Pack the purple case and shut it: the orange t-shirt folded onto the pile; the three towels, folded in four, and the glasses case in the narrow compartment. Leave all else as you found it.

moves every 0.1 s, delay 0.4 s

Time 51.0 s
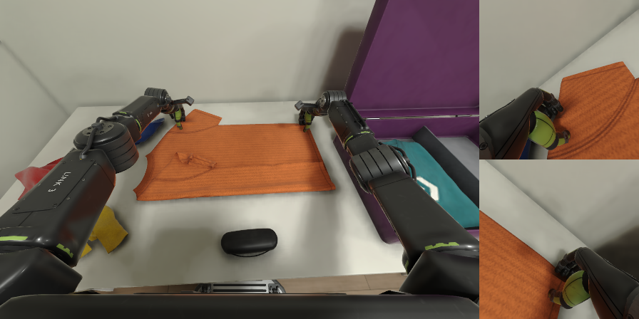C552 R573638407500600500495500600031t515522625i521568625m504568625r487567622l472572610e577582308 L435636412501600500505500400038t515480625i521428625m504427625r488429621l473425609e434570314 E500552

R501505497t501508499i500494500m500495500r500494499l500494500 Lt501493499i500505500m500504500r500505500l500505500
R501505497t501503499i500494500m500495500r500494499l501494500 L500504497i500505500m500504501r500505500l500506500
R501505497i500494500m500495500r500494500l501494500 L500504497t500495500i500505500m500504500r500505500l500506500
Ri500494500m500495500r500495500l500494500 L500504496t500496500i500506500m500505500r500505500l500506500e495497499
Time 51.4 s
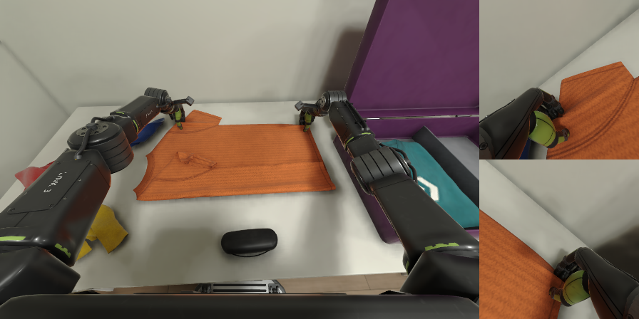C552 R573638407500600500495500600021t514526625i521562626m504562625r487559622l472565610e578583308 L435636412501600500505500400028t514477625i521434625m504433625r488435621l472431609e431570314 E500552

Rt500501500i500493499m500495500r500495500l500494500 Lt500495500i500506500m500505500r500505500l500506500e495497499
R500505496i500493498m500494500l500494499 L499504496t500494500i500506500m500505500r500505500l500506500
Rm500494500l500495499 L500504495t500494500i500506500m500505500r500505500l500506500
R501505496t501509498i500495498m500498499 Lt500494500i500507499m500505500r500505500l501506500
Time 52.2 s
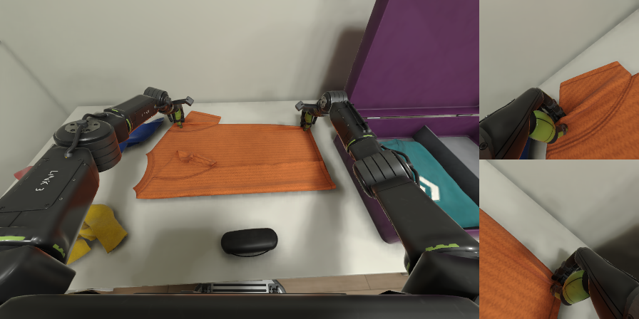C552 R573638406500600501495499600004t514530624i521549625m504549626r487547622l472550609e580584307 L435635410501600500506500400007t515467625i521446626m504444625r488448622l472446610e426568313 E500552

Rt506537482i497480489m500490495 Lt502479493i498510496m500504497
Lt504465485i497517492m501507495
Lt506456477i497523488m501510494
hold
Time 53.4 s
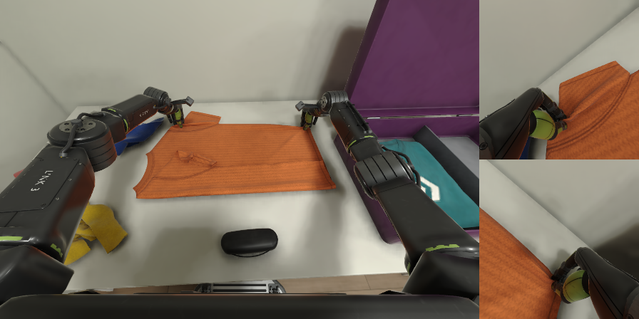C552 R573637405500600500495500600000t515536623i521548625m508548625r487547622l472549609e581585305 L435635409500600500506500400000t515463625i521449626m505449625r488453622l473451610e424567312 E500552

R501486494 L501481490
R501487493 L501481489
R500488492 L500482488
R500490492 L500484488
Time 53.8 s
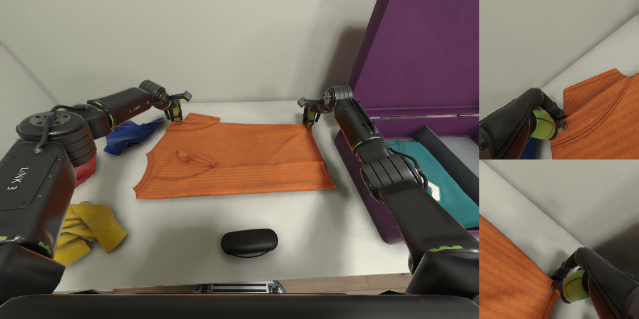C552 R573633403500600500495500600000t515536623i521548625m508548625r487547622l472549609e584585304 L435629407500600500506500400000t515463625i521449626m505449625r488453622l473451610e417561310 E500552

R501491492 L501486489
R501493494 L501489490
R500495496 L501492492
R500498497 L500496495
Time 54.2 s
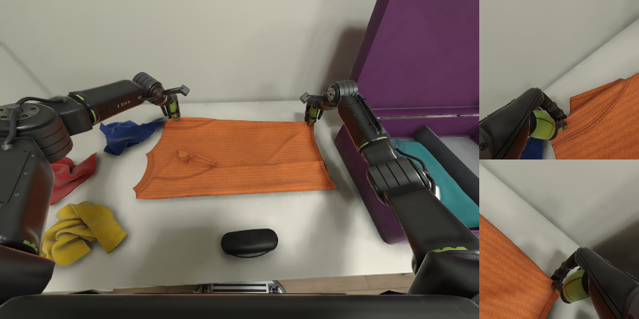C552 R574627401500600500495500600000t515536623i521548625m508548625r487547622l472549609e587585302 L435621403500600500506500400000t515463625i521449626m505449625r488453622l473451610e410555308 E500552

R500499498 L500498498
hold
hold
hold
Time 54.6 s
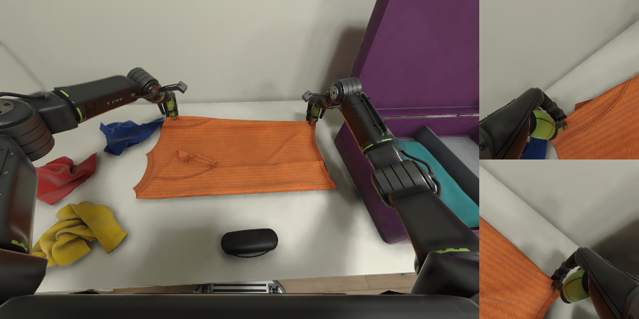C552 R574624399500600500495500600000t515536623i521548625m508548625r487547622l472549609e589586301 L435616399500600500506500400000t515463625i521449626m505449625r488453622l473451610e406552306 E500552

hold
L501499499
hold
hold
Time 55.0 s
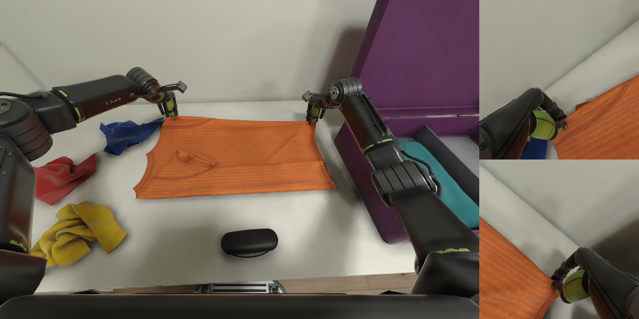C552 R574624398500600500495500600000t515536623i521548625m508548625r487547622l472549609e590586301 L435616399500600500506500400000t515463625i521449626m505449625r488453622l473451610e406552305 E500552

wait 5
R501497496 L500495495
R501496492 L501491489
R501495489e508501494 L500488482
R501495486e510501492 L500489478
R501495485 L501490474m500511494e483496488
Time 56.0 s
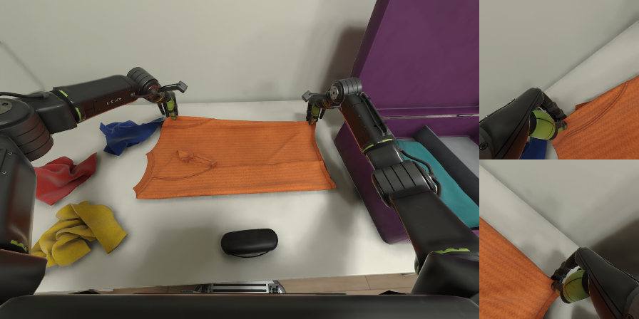C552 R574624398500600500495500600000t515536623i521548625m508548625r487547622l472549609e590586301 L435616399500600500506500400000t515463625i521449626m505449625r488453622l473451610e406552306 E500552

R501498484 L502493471
R501498483500500500500 L502496470
R501500482 L501498470
R501502483 L501502470
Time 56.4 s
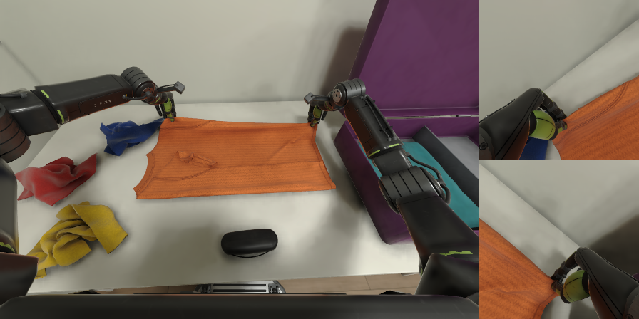C552 R574623394500600500495500600000t515536623i521548625m508548625r487547622l472549609e593588298 L436612391500600500506500400000t515463625i521449626m505449625r488453622l473451610e400549302 E500552

R502505483 L502507471
R501507483500500500500 L502511471
R501508485 L501513473
R501509485 L501515474
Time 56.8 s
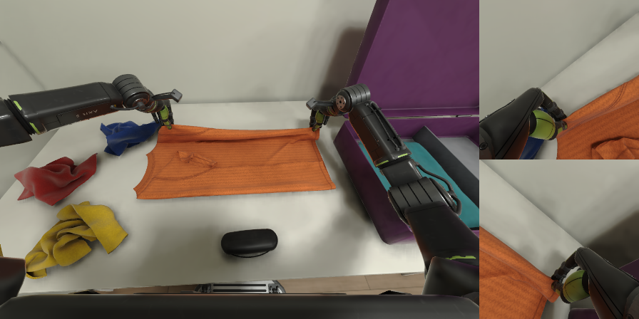C552 R574623387500600500495500600000t515536623i521548625m508548625r487547622l472549609e598591293 L436611379500600501506501400000t515463625i521449626m507449625r488453622l473451610e392548295 E500552

R501511486 L502517475
R501511487 L502518476
R501511487 L501519477
R501510488 L501519480
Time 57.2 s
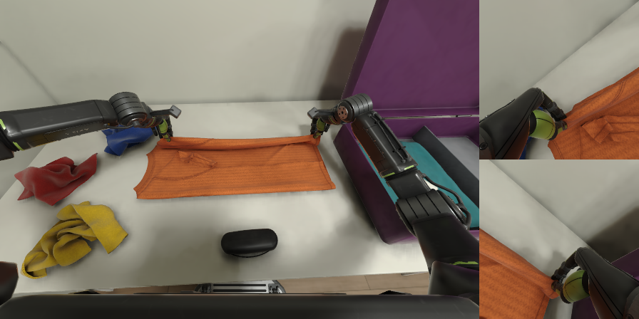C552 R575627380500600500495500600000t515536623i521548625m508548625r487547622l472549609e602594287 L437616367500600501506501400000t515463625i521449626m507449625r488453622l473451610e387550289 E500552

R501509490 L501518483
R500507493 L500514487
R501508493 L501509491
L502504494
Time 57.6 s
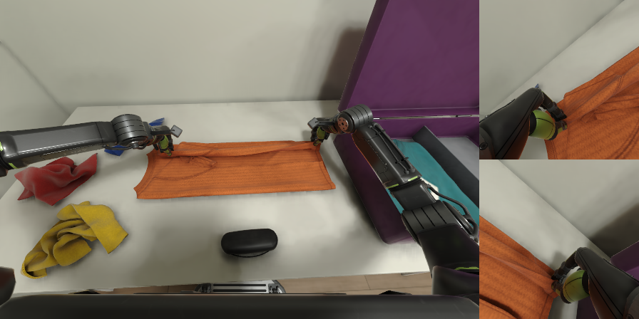C552 R575632375500600500495500600000t515536623i521548625m508548625r487547622l472549609e605597282 L438624358500600501506501400000t515463625i521449626m507449625r488453622l473451610e383553285 E500552

R502500499 L502495501
hold
R502500499500500500500
hold
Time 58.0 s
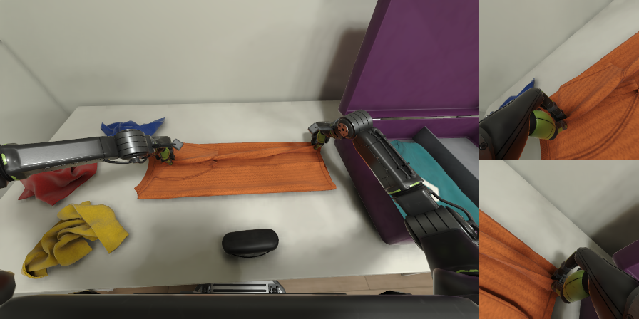C552 R576633373500600501495500600000t515536623i521548625m508548625r487547622l472549609e607598280 L438630353500600500506500400000t515463625i521449626m507449625r488453622l473451610e383556283 E500552

hold
R501499499
Re503495502
Re506492502
R502499500
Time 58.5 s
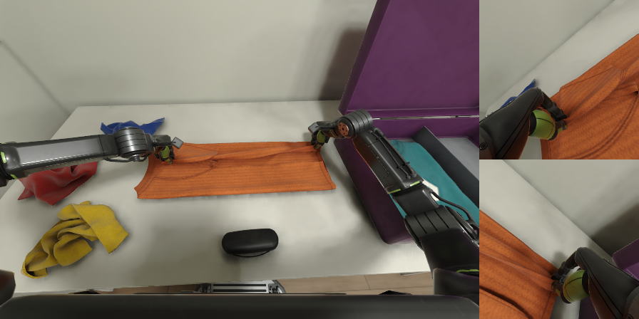C552 R576633373500600500495500600000t515536623i521548625m508548625r487547622l472549609e606598280 L438629354500600500506500400000t515463625i521449626m507449625r488453622l473451610e383556284 E500552

hold
hold
hold
hold
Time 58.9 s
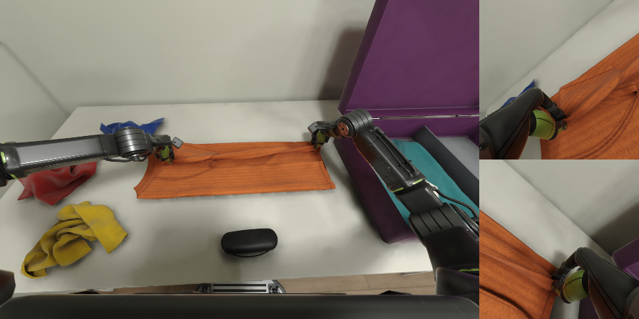C552 R575633373500600500495500600000t515536623i521548625m508548625r487547622l472549609e607596280 L438629354500600500506500400000t515463625i521449626m507449625r488453622l473451610e382556284 E500552

hold
R500499499t505533485i497482491m497491495r500503501l500502501 Lt505461480i497522489m498509495r500498500l499499500
Rt502514495i499502500m496505500r499515502l497511503 Lt502480491i499507496m498498498r499489501l498492501
Rt501488501i500524502m497524501r500529501l499527502 Lt500504498i500488500m498484500r499479501l498480501
Rt500475501i500531500m499534501r500526500l501529500 Lt500516499i499484499m499480500r500478500l500481500
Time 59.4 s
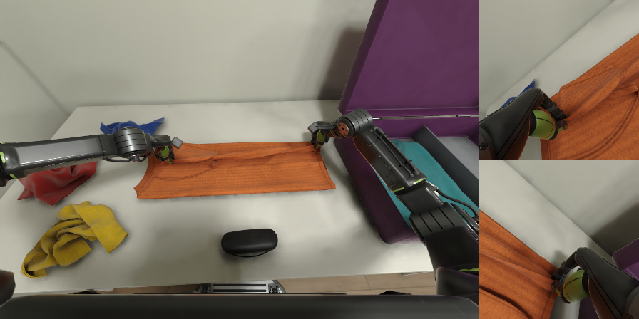C552 R575633373500600500495500600000t515536623i521548625m508548625r487547622l472549609e607595280 L438629354500600500506500400000t515463625i521449626m507449625r488453622l473451610e382556284 E500552

Rt500471502i499528499m500526500r501515499 Lt500520500i499480499m499484500l501484499
Rt500484500i500514498m500512499r501510499 Lt500514501r501493499
Ri500504499m500502499l501505499 Lt500504500i500494500l501495499
Rt500501500r500504499 Lt500500501m500500501
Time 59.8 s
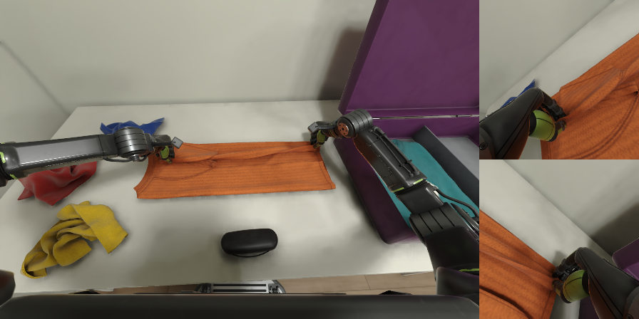C552 R575633373500600500495500600013t515534623i521561627m504563626r486568623l470568612e607595280 L438629354500600500506500400006t515462623i521443626m505439625r487438623l470437611e382556284 E500552

Rt500501500
hold
hold
R500500499
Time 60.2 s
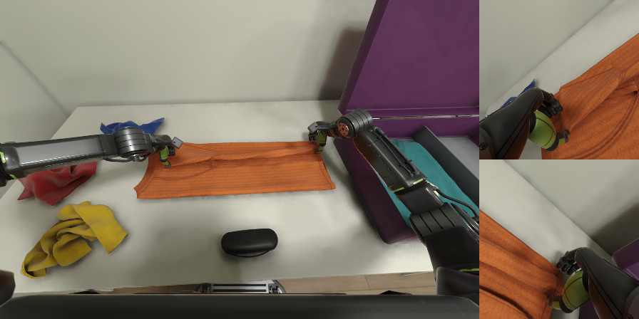C552 R575633373500600500495500600055t515512624i521581625m504582625r488581622l472583610e607595280 L438629354500600500506500400037t515479624i521427625m504427625r488427622l472426609e382556284 E500552

L500498498
R499500498
R499500498
R500500498 L500499498
R500500498
L500499498
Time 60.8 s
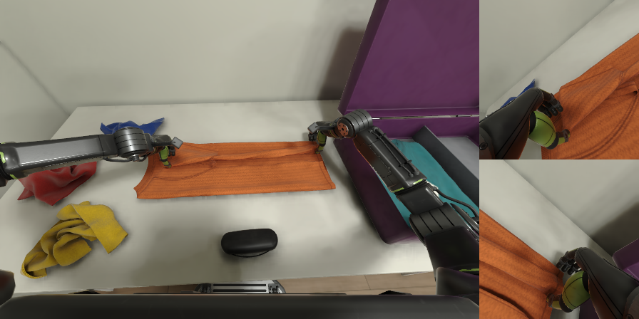C552 R575633373500600500495500600054t515513624i521581625m504582625r487582621l472584610e607596280 L438629354500600500506500400036t515479625i521427625m504428626r488427622l472425609e382556284 E500552

R500500499
R500500499 L500498498
R499501498
L501499498
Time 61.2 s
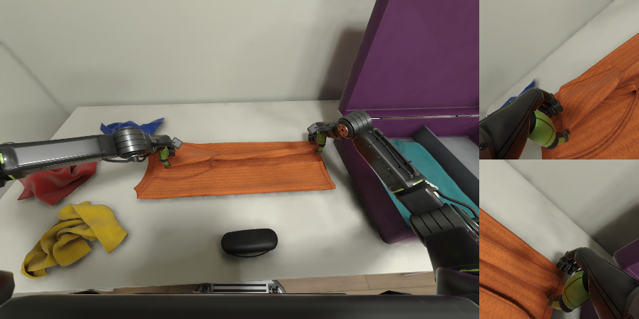C552 R575634373500600500495500600054t515513624i521581625m504582625r487582621l472584610e607596280 L438629353500600500506500400036t515479625i521427625m504428626r488427622l472425609e382556283 E500552

L501499498
R500499499
hold
hold
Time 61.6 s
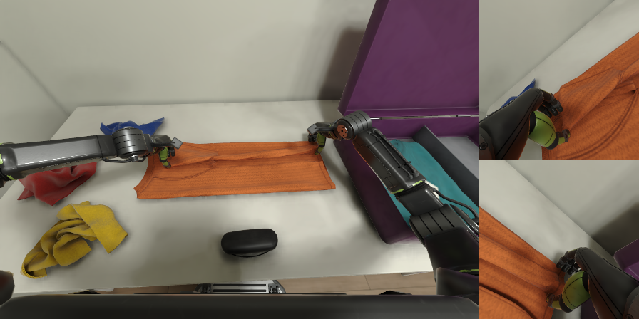C552 R575634373500600500495500600054t515513624i521581625m504582625r487582621l472584610e607596280 L438629353500600500506500400036t515479625i521427625m504428626r488427622l472425609e382556283 E500552

R499501499 L499495498
R498502499 L499490497
R497503498 L499487497
R497503496 L499486497
R498501491 L499487496
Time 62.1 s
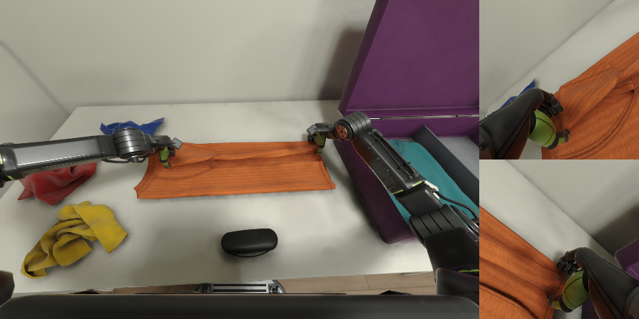C552 R575634372500600500495500600054t515513624i521581625m504582625r487582621l472584610e607596280 L438629353500600500506500400036t515479625i521427625m504428626r488427622l472425609e382556283 E500552

R499500486 L498489496
R500499481 L498490497
R501499478 L499491497
R502499476 L499492497
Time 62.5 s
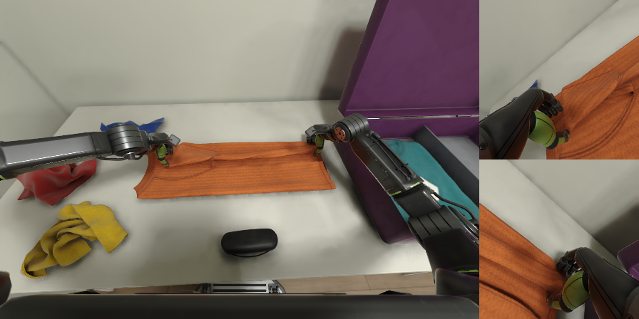C552 R574636372500600500495500600054t515513624i521581625m504581625r487582621l472584610e607597279 L437624352500600500506500400036t515479625i521427625m504428626r488427622l472425609e380554281 E500552

R501499477 L498492497
R501499480 L497491496
R501497484 L497490495
R501491487 L497489493
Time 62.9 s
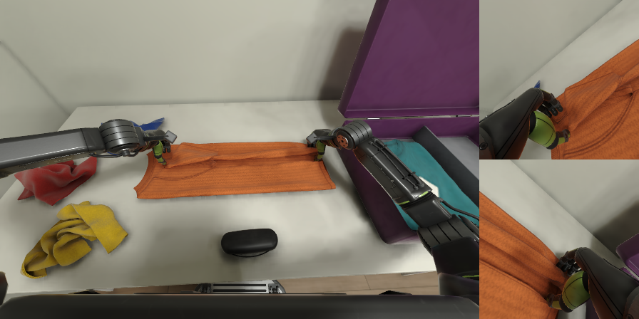C552 R574636365500600500495500600054t515513624i521581625m504582625r487582621l472584610e611597274 L437620351500600500506500400036t515479625i521427625m504428626r488427622l472425609e379553280 E500552

R501486489 L497489492
R502483492 L497490491
R502482493 L497490491
R501483495 L497492493
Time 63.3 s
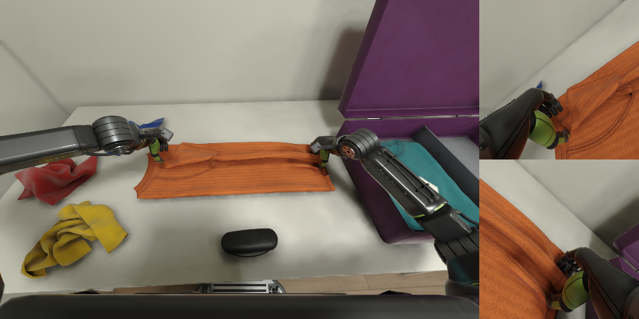C552 R574636356500600500495500600054t515513624i521581625m504582625r487582621l472584610e615597267 L436617349500600500506500400036t515479625i521427625m504428626r488427622l472425609e378551278 E500552

R500488496 L498494494
R500493498 L499496496
hold
hold
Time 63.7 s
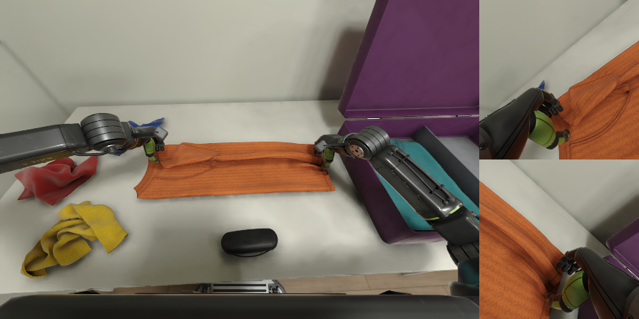C552 R575629353500600500495500600054t515513624i521581625m504582625r487582621l472584610e618594266 L434613346500600500506500400036t515479625i521427625m504428626r488427622l472425609e376550274 E500552

hold
Re502497501
R500499500e507488502
Re511479503
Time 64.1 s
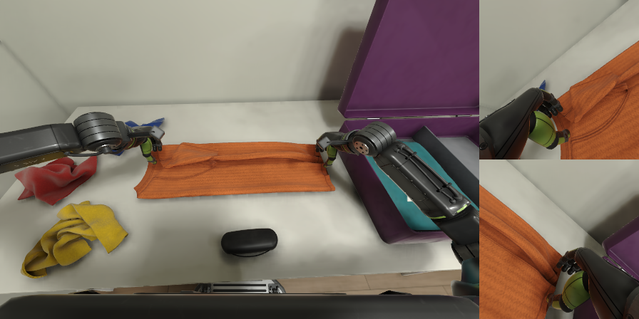C552 R575626352500600500494500600054t515513624i521581625m504582625r487582621l472584610e618593266 L434611345500600500506500400036t515479625i521427625m504428626r488427622l472425609e375550273 E500552

Re512475503
R500499499501500500500e511475504
R500498499e509477504
Re507478504
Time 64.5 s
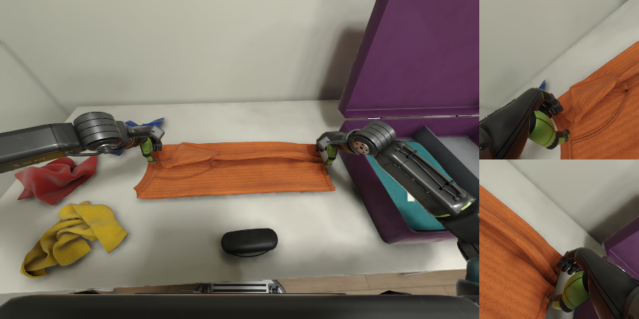C552 R575626352500600500494500600054t515513624i521581625m504582625r487582621l472584610e620590267 L434611345500600500506500400036t515479625i521427625m504428626r488427622l472425609e375550273 E500552

Re506479504
Re505480504
Re504481504
Re503481505
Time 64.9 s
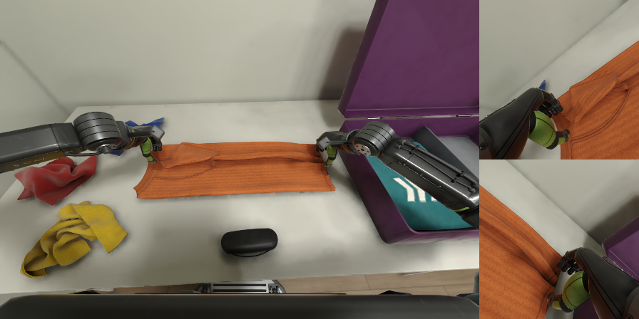C552 R575626352500600500494500600054t515513624i521581625m504582625r487582621l472584610e624580268 L434611345500600500506500400036t515479625i521427625m504428626r488427622l472425609e375550273 E500552

Re502483505
Re501486504
hold
hold
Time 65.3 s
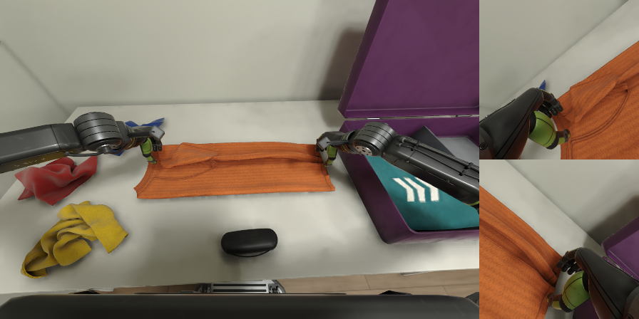C552 R575626352500600500495500600054t515513624i521581625m504582625r487582621l472584610e626571270 L434611345500600500506500400036t515479625i521427625m504428626r488427622l472425609e375550273 E500552

hold
hold
hold
R498499499 B500498500
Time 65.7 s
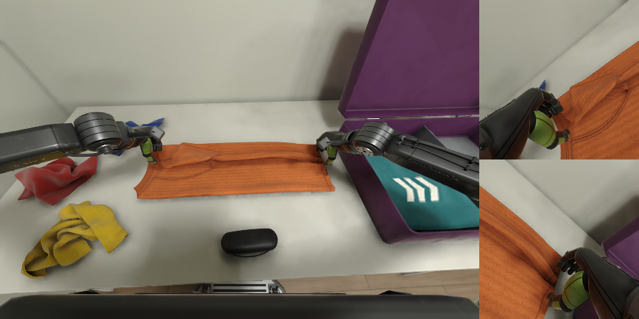C552 R575626352500600500495500600054t515513624i521581625m504582625r487582621l472584610e627566271 L434611345500600500506500400036t515479625i521427625m504428626r488427622l472425609e375550273 E500552

R496499499 B500496500
R494499499 B500494500
R493499499 B500492500
R491499499 B501490500
R490499499 B501489500
R488499499 B501488500
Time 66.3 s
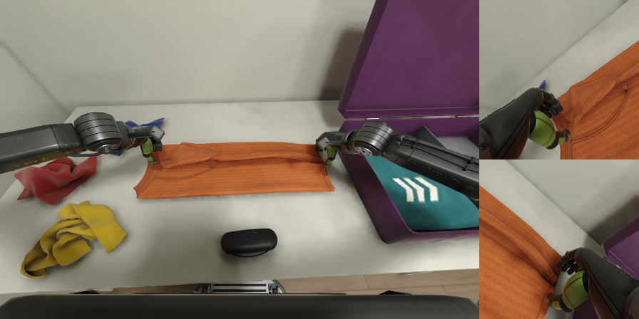C552 R574626352500600500495500600054t515513624i521581625m504582625r487582621l472584610e627566271 L434611345500600500506500400036t515479625i521427625m504428626r488427622l472425609e376550273 E500552

R486499498 B500487501
R485499498 B500485501
R485499498 B501484500
R485499498 B501484500
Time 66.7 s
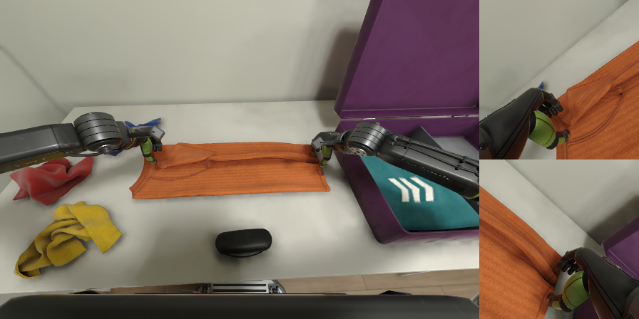C552 R570626352500600500495500600054t515513624i521581625m504582625r487582621l472584610e626567274 L434611345500600500506500400036t515479625i521427625m504428626r488427622l472425609e375550273 E500552

R484500499 B501484500
R483499498 B501484501
R484498498500501500500 B501484501
R485499498 B501484500
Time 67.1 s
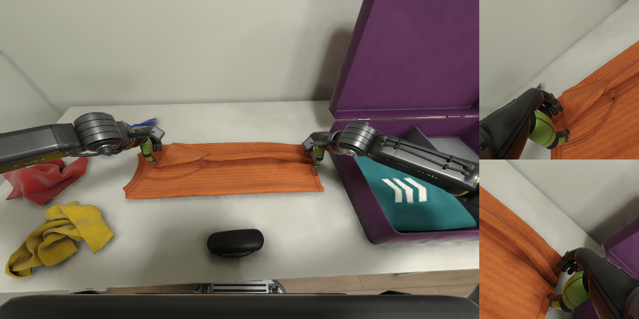C552 R564626352500600500495500600054t515513624i521581625m504582625r487582621l472584610e624569277 L434611345500600500506500400036t515479625i521427625m504428626r488427622l472425609e376550273 E500552

R485499498 B500485500
R486499498e493500510 B500486500
R487499498 B501487501
R489498499 B501488500
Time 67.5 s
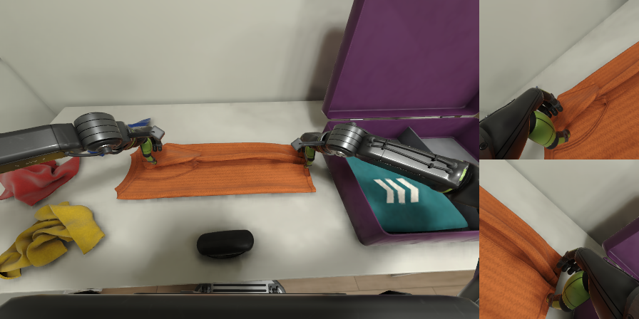C552 R557626351500600500495500600054t515513624i521581625m504582625r487582621l472584610e620571281 L434611345500600500506500400036t515479625i521427625m504428626r488427622l472425609e375550273 E500552

R490499499 B501490500
R492499499 B500491500
R492499499 B500493500
R495499499 B500495500
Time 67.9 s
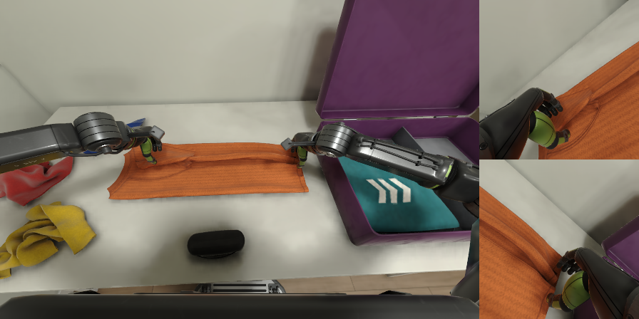C552 R551626351500600500495500600054t515513624i521581625m504582625r487582621l472584610e618572285 L434611344500600500506500400036t515479625i521427625m504428626r488427622l472425609e376550273 E500552

hold
R498499499
hold
hold
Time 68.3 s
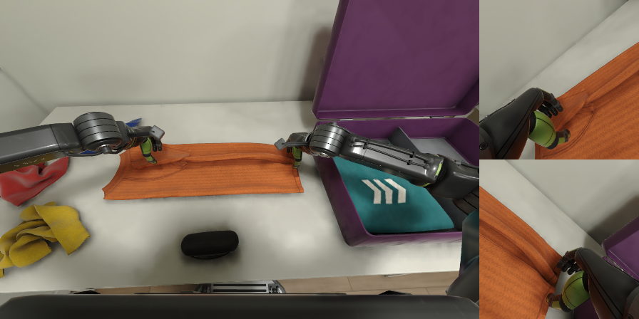C552 R547626350500600500495500600054t515513624i521581625m504582625r487582621l472584610e615573287 L434611344500600500506500400036t515479625i521427625m504428626r488427622l472425609e375550273 E500552

hold
R501499499
hold
hold
